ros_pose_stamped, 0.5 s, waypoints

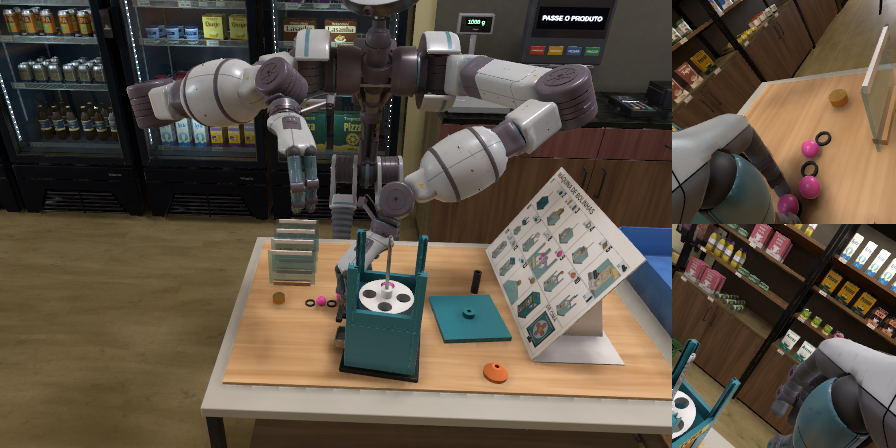R 785 -168 337, 30 5 -95, 94 16 31, 20, tips 22 38 153, 34 78 154, 9 79 154. L 689 -60 33, 0 0 -100, -76 65 0, 9, tips 21 -36 153, 24 -76 155, 9 -54 84. Base. Camera 1608 -92 764, -87 -1 -50, -2 100 1
right_pose: {position: {x: 0.7848, y: -0.1679, z: 0.3373}, orientation: {x: 0.636, y: 0.756, z: 0.120, w: 0.099}}
right_gripper: {position: 0.0202}
right_thumb: {thumb_x: 0.0216, thumb_y: 0.0375, thumb_z: 0.1533}
right_index: {index_x: 0.0338, index_y: 0.0776, index_z: 0.1541}
right_middle: {middle_x: 0.0086, middle_y: 0.0787, middle_z: 0.1541}
left_pose: {position: {x: 0.6892, y: -0.0596, z: 0.0331}, orientation: {x: -0.419, y: 0.908, z: 0.000, w: 0.002}}
left_gripper: {position: 0.0086}
left_thumb: {thumb_x: 0.0214, thumb_y: -0.0358, thumb_z: 0.1531}
left_index: {index_x: 0.0236, index_y: -0.0759, index_z: 0.1551}
left_middle: {middle_x: 0.0090, middle_y: -0.0535, middle_z: 0.0840}
base: {forward: 0.0000, left: 0.0000, turn_left: 0.000}

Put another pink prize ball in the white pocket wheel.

right_pose: {position: {x: 0.7846, y: -0.1676, z: 0.3376}, orientation: {x: 0.636, y: 0.756, z: 0.120, w: 0.099}}
right_thumb: {thumb_x: 0.0217, thumb_y: 0.0376, thumb_z: 0.1533}
right_middle: {middle_x: 0.0086, middle_y: 0.0791, middle_z: 0.1542}
left_pose: {position: {x: 0.6892, y: -0.0595, z: 0.0448}, orientation: {x: -0.419, y: 0.908, z: 0.000, w: 0.002}}
left_gripper: {position: 0.0000}
left_thumb: {thumb_x: 0.0224, thumb_y: -0.0447, thumb_z: 0.1511}
left_index: {index_x: 0.0254, index_y: -0.0656, index_z: 0.1524}
left_middle: {middle_x: 0.0090, middle_y: -0.0546, middle_z: 0.0793}
